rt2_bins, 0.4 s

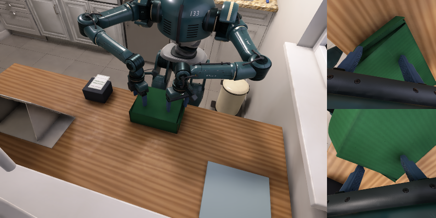R 434 -104 911, 0 4 -100, 62 78 3, 80. L 430 83 911, 1 -3 -100, 66 -75 3, 80. Base. Camera 1066 195 1621, -64 -18 -75, -30 95 3

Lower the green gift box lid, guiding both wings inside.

0 137 122 156 157 128 129 69 137 135 157 100 128 127 70 128 128 128
